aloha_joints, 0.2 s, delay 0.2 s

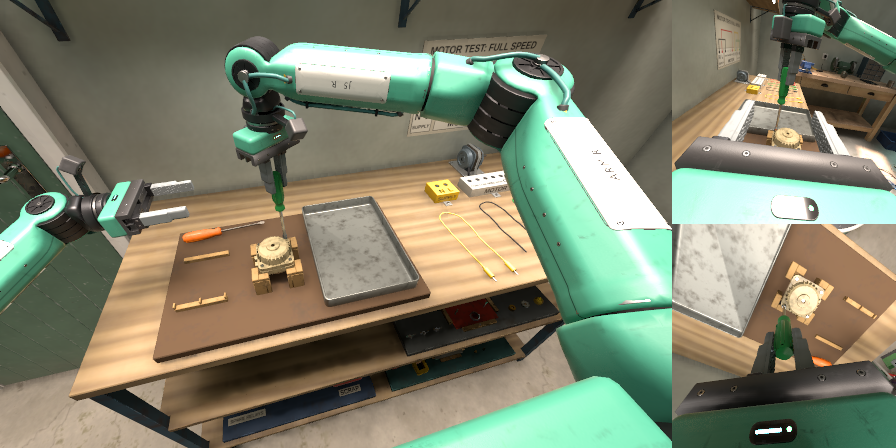R joints 106 18 -93 85 -76 93 -152, 614 -25 265, 0 0 -100, -62 79 0, 21. L joints 52 48 -47 93 148 -58 104, 618 152 259, 0 -100 2, -100 0 0, 75. Torso joints 586. Base. Camera 136 -21 583, 71 -19 -68, -26 -97 0
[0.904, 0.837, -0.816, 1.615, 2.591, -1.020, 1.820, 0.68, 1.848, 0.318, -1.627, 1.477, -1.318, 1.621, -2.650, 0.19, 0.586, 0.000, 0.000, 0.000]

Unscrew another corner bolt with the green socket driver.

[0.906, 0.837, -0.816, 1.616, 2.591, -1.020, 1.822, 0.68, 1.916, 0.308, -1.690, 1.466, -1.253, 1.589, -1.840, 0.00, 0.585, 0.000, 0.000, 0.000]
